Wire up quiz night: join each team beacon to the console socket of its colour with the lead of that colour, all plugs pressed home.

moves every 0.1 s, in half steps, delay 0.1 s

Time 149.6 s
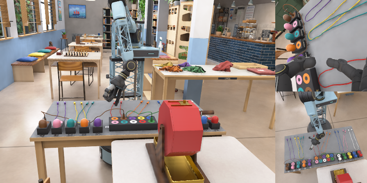C518 R455630585449579466527553580024t500475658i530622659m500523660r470625657e465468646

R435512518505524473500
R444512516504520477500
R457510513503514481500
R457510513503514481500
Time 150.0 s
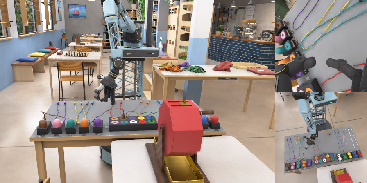C518 R444632589457587474546545576024t500475658i530622659m500523660r470625657e456467650

R447512515503518479500
R433514519505522475500
R432516521505524473500
R444512516504520477500
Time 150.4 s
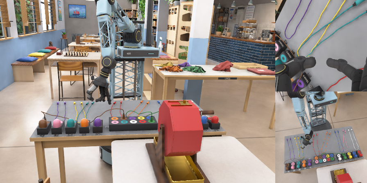C518 R432635593469593482563534570024t500475658i530622659m500523660r470625657e441468657

R457510513504514483500
R456510515504514483500
R443514517504520480500
R428518522505526475500e401540554
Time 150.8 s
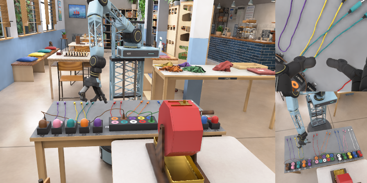C518 R423638596481597487575523562024t500475658i530622659m500523660r470625657e426472665

R428516520507526474500e410542552
R454510513504516483500e444528534
R482504506e478512513
Re497502500
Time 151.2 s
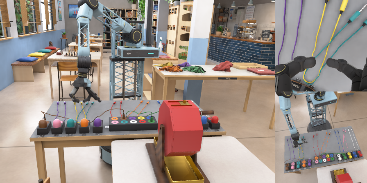C518 R411640600493599493586510551024t500475658i530622659m500523660r470625657e414478672

R501500498500500500500
R499500502
hold
R486506507502506494500
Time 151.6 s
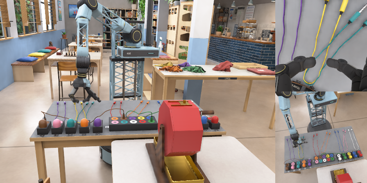C518 R411641600493600493586509551024t500475658i530622659m500523660r470625657e413478673

R457518516505516485500
R441534529506520481500
R454546532505514485500
R482540524501508493500
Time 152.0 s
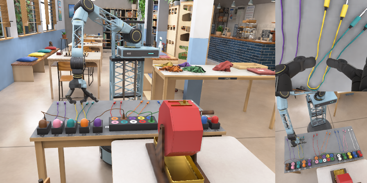C518 R403645604502600496591500542024t500475658i530622659m500523660r470625657e402488680

R498522511
hold
hold
R499498502
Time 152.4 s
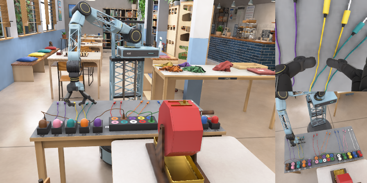C518 R402649606504600496592498540024t500475658i530622659m500523660r470625657e401490680

R497502500t500501500i500502498m500498500
R496514499t500500499m500499500
R495530496t500506497i500501499m500490495r500497503
R495538496t500501500i500503497m500499500r500500501
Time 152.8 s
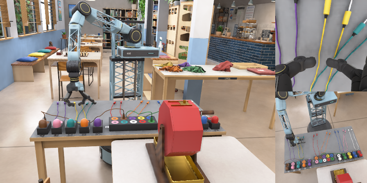C518 R401650606504600496592499540023t500476658i530621660m500522660r470625657e400491680

R498536499t500501500m500497499
R500528500t500508497i500501499m500487495r500498502
R502520501t500500501i500504496m500501501r500501499
Rt500502500i500503497m500497500r500501499
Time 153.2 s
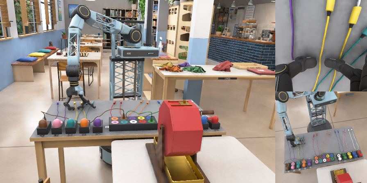C518 R401657605504600496592498540013t500479656i530621661m500515658r470623659e400496678

Rt500497502i500504496m500508504r500502498
Rr500502498
Rt500496503i500505495r500503497
Rt500496503
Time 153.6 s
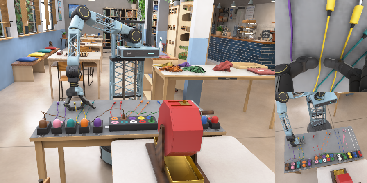C518 R401658605504600496592498540012t500481656i530621660m500516659r470622659e399497678

Rt500502502i500504496m500498501r500502498
Rt500504502m500496501
Rt500504501i500503497
R502506501t500504501m500496501
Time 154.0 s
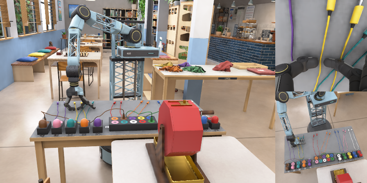C518 R401658605503600496592499540008t500483657i530621660m500514660r470621660e400497678

Rt500503501m500495501
Rt500503501
Rt500503500m500495500
Rt500503500m500495500
